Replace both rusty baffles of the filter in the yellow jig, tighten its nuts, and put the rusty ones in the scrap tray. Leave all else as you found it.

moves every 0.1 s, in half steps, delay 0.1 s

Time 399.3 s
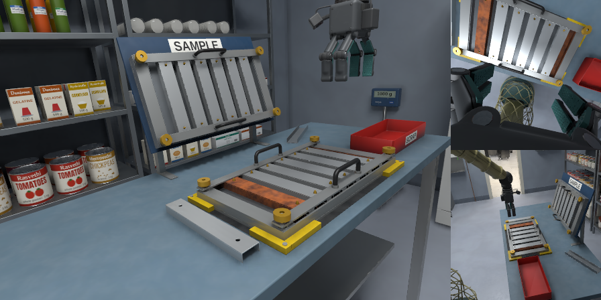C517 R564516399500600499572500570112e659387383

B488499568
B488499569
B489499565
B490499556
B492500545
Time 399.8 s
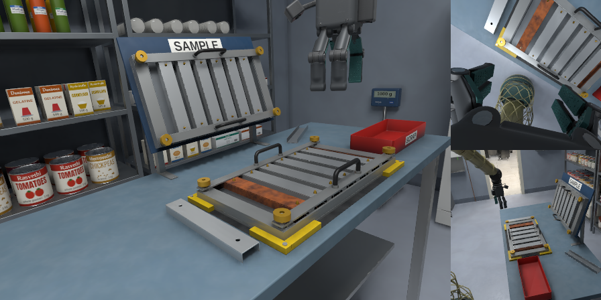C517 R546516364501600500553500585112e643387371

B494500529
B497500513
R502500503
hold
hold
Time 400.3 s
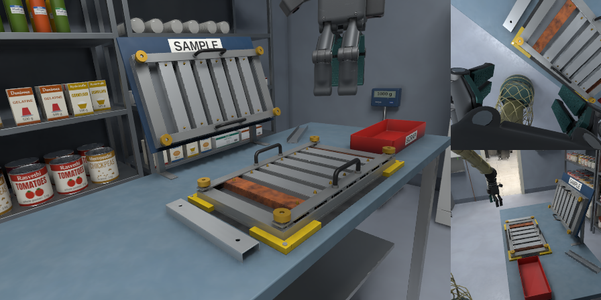C517 R544516356501600500548500588112e641387368

hold
R494508499500512500500
R487520499500528500500
R474538499500550500500
R466548497500562500500e450520445
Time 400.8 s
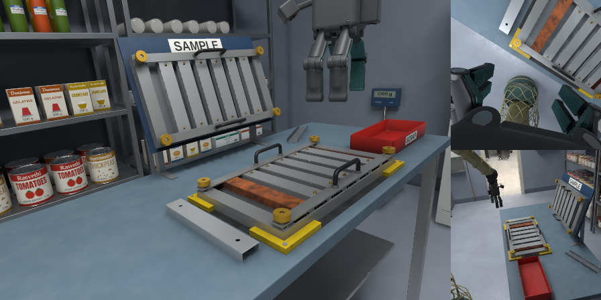C517 R542520356501600500565500576112e636388362

R476534498500544500500e467518489
R492512499501518502500e492512543
Re504510571
Re503512576
Re502516578
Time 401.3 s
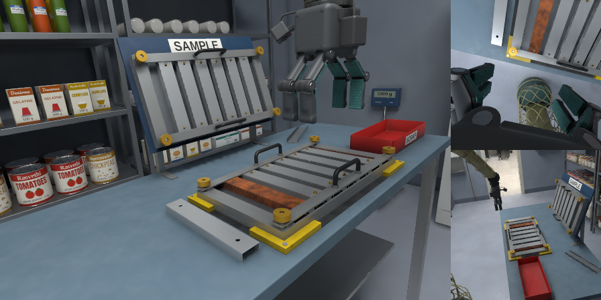C517 R539524356500600500579500561112e632393371

Re499522577
Re499526577
Re499528577
Re498532576
Re496538577
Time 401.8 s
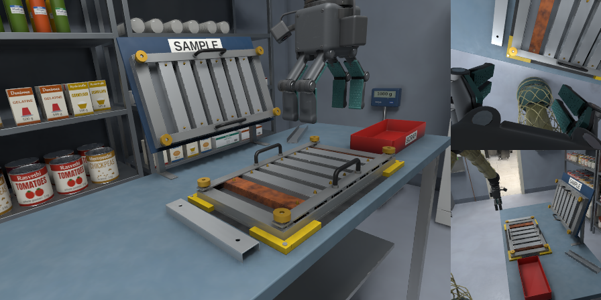C517 R539524356500600500579500561112e632399391

R489518498499524498460e482532540
R467550499498566501460e455518471
R449574495500596500460e436512421
R443580492500608500460e429516405
R448574496501604502477e433520407
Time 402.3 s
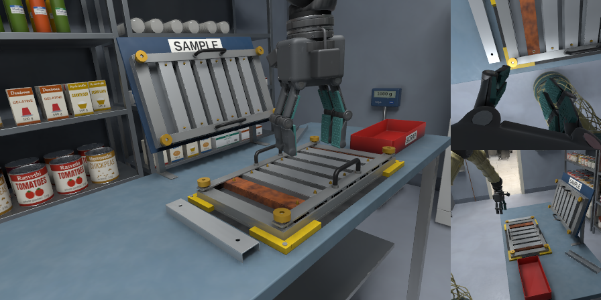C517 R529538355501600500600499504058e619406384

R457566502500592503500
R466550500500572503500
R474534499501548502500
R487518499501526502500
hold
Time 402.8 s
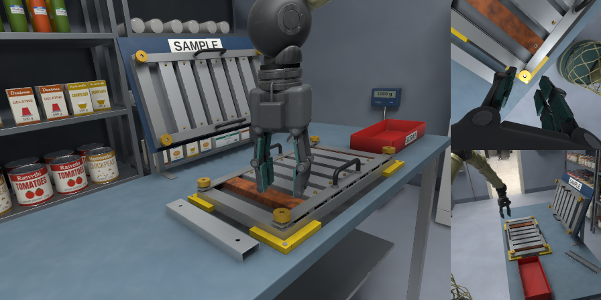C517 R521550355500600500585500448046e609411369

R500500500
R500500500500500500500
hold
R502502499
R502508499
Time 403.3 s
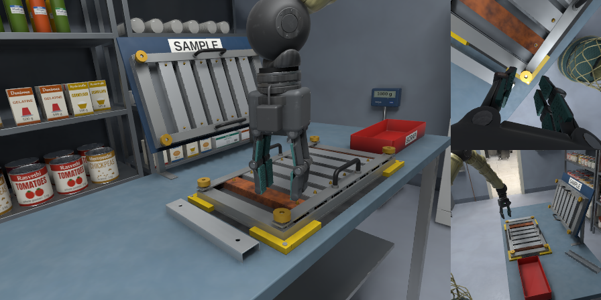C517 R521550355500600500585500447046e608411368

R500516497
R499526498
R499532498e485516503
R500534500e485518506
R500532500
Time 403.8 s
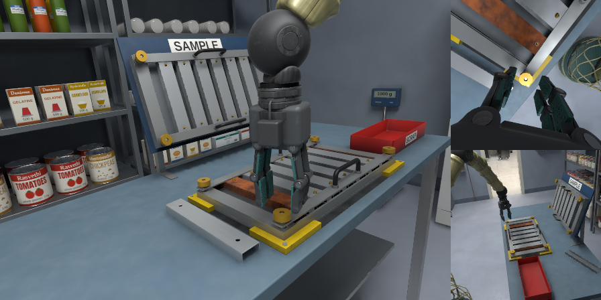C517 R521557354500600500585500447046e605414369

R500528500
R500520500
R500512500
R501506502
R500504500
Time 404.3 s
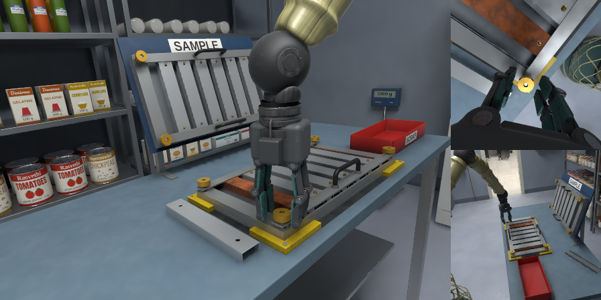C517 R521562355500600500585500447046e603417368

hold
hold
R502498499500500500471
hold
hold
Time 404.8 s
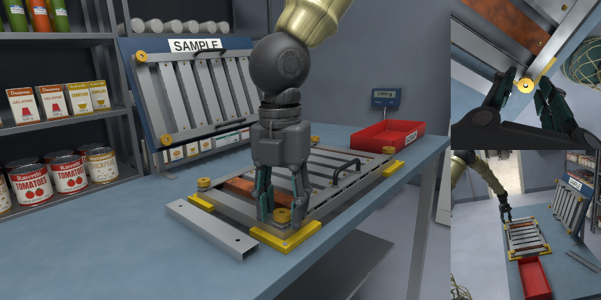C517 R521562354500600500585500447030e602417368

R500500500
hold
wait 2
R500500500500450500500
R500500500500400500500e503520576
R500500500500380500500
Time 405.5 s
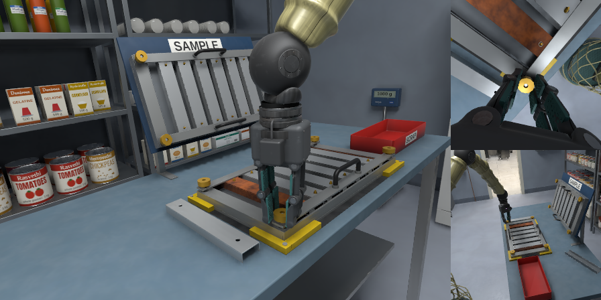C517 R521562355500600501595500469026e603418375

R500500500500378500500e505536595
R499500498500378500500
R499500498499378498500e504546591
R500500497499380498500
R500500497499380498500e506552580
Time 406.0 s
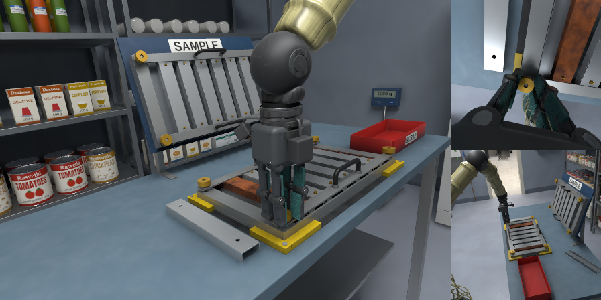C517 R521562355500600501569499572026e604428397

R500500497499382498500
R500500497499382498500e503554566
R500502497500384500500
R500502497498386501500e503552555
R500502497499386498500
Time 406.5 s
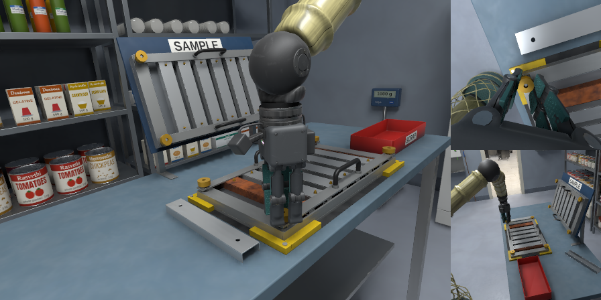C517 R521562355500600501468499595026e605441413

R500502497499388498500e502550543
R500502497500390500500
R500502497498390501500e504546536
R500502497500392500500
R500502497500392500500e501542529
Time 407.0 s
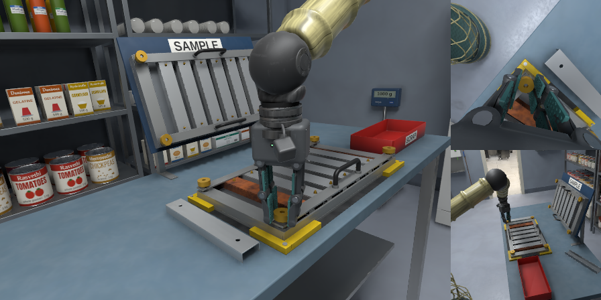C517 R521562355500600501402500521026e606452422

R500502497500394500500
R500502497499396498500e502538523
R500502497499394498500
R500502497500394500500e501534519
R500502497500394500500
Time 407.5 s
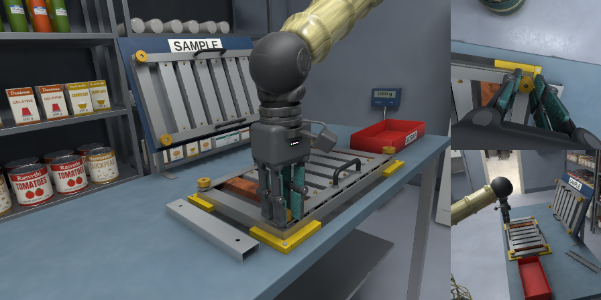C517 R521562355500600500428500430026e606461428

R500502497500420500500e499528513
R500502497500462500500
R500502497499516498514
R500502497499566498500e497482490
R500502497500596500500
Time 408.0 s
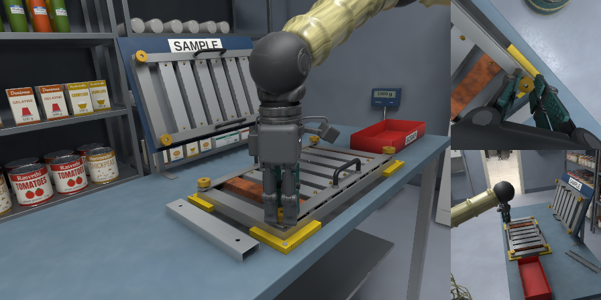C517 R521562355500600500454500411031e606463429

R500498500500604500500e498472484
R500498500500606500500
R501500502500606500500e499470481
R500498500500606500500
R500498497500606500500e499466478
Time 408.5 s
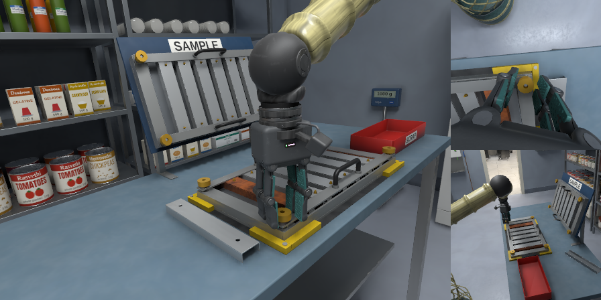C517 R521562355500600500401500487040e606454423

R500498500500608500500
R500500500500608500500e497464472
R499498498498610501500
R500498500498610501500e498460467
R502500499499610498500
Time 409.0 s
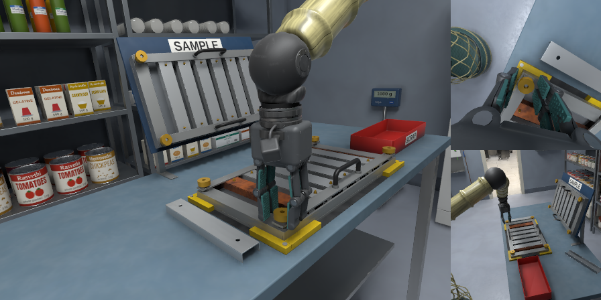C517 R521562355500600500436500577040e605443415

R500500500499610498500e497458458
R500498500500612500500
R500498500500614500500e497456448
R500498497500616500500
R500500500500620500500e496456436
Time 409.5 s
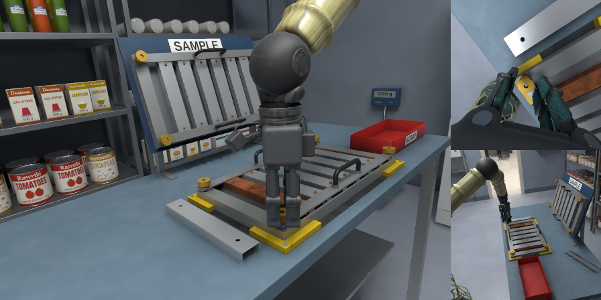C517 R521562355500600500535500594040e604431402

R500500500500620500500
R500500500500620500500e496458426
R500498500500620500500
R500498500500620500500
R500498500498620501500e496470416
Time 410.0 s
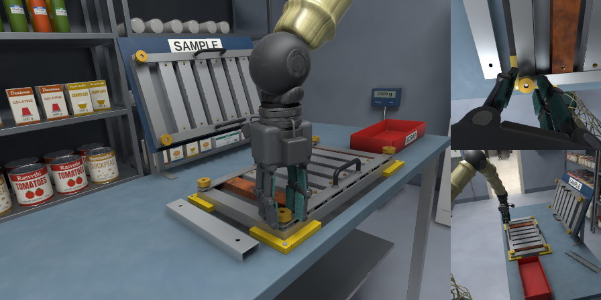C517 R521562355500600500600500510040e603420380

R500498500498612501500
R501500502500572500500
R500500500
hold
hold
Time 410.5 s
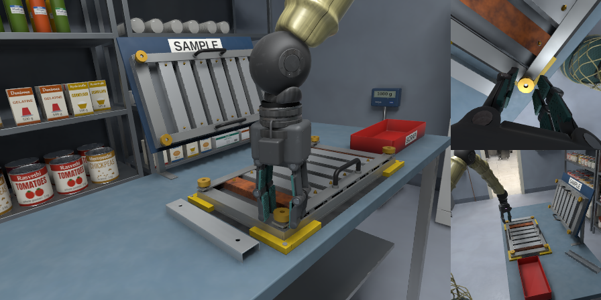C517 R521562354500600500585500447040e603417369

R502500499500498500481
R502500499500488500500e500504517
R500500500500450500500
R500500500500408500500e503520572
R500500500500386500500
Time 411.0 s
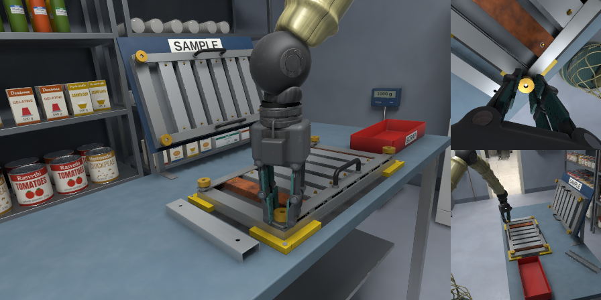C517 R521562355500600500595500470026e603419377

R500500500500380500500e504536591
R500500500500378500494
R499500498499380498500e505546585
R499500498499380498500
R499500498500380500500e505552575
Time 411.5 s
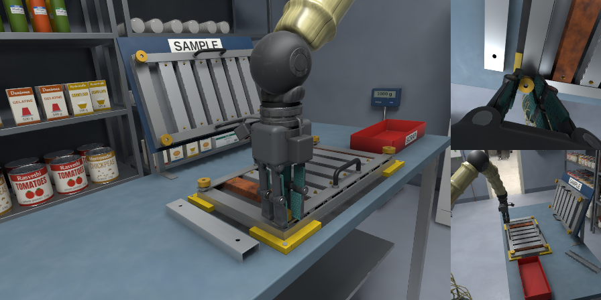C517 R521562355500600500569500572025e604429398

R499500498500380500500
R499500498500384500500e504552564
R499500498500386500500
R499500498500390500500e503548549
R499500498500390500500
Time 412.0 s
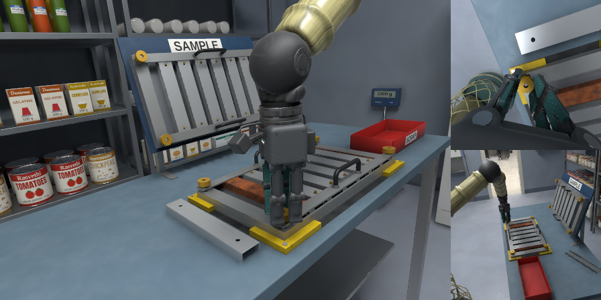C517 R521562355500600501468499595025e605442414

R499500498499390498500e504544539
R499500498500390500500
R499500498500390500500e502542533
R499500498500392500500
R500500497500394500500e503540528
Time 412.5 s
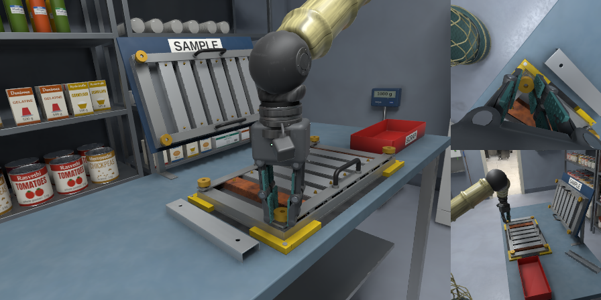C517 R521562355500600501403500523025e606452423

R500500497500394500500
R500500497500394500500e501536522
R500500497500396500500
R500500497500394500500e500534517
R500500497500394500500
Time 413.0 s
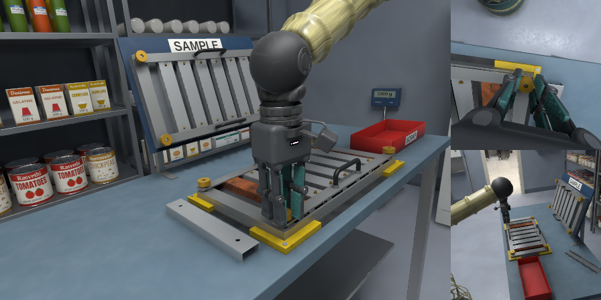C517 R521562355500600500427500432025e606461428

R500500497500416500500e501526512
R500500497500458500500
R500500497499510498515
R500500497499562498500e499482491
R499500498500594500500e498476487
